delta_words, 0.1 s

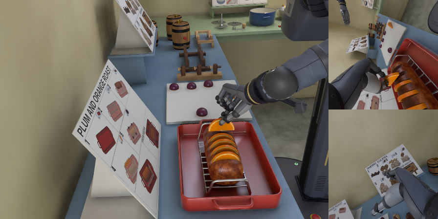R 134 161 1424, -53 35 -77, -83 -5 55, 96, tips 15 -12 123, 21 106 124, 4 106 125, -13 107 122, -28 104 102. L 134 451 722, -59 80 7, 0 8 -100, 0, tips 16 -35 124, 17 -53 126, 7 -44 64, -10 -42 57, -22 -41 52. Base. Camera 591, -3 50 87, 100 6 0

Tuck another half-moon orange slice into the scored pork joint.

R right 0 L right 1 tipaway 0t501492498i501508497m500500500r500501500l500500500 B500500500
